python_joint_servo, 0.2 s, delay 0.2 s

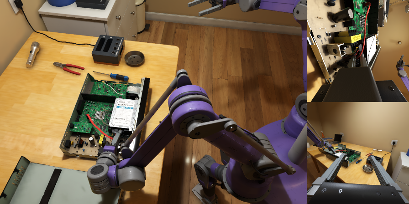R joints 16 30 106 88 96 84, 554 -101 296, 16 98 -7, 98 -17 -7, 80. L joints 61 39 145 67 100 -11, 324 475 50, 64 -59 -49, 36 -34 87, 11. Torso joints 241. Camera -110 615 897, 47 -34 -81, -58 -81 1
right.servo_j([0.279, 0.529, 1.857, 1.529, 1.677, 1.470])
right.gripper.move(0.080)
left.servo_j([1.068, 0.685, 2.528, 1.176, 1.742, -0.198])
left.gripper.move(0.011)
torso.move(0.241)

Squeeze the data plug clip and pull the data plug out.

left.servo_j([1.071, 0.678, 2.522, 1.176, 1.741, -0.207])
left.gripper.move(0.016)
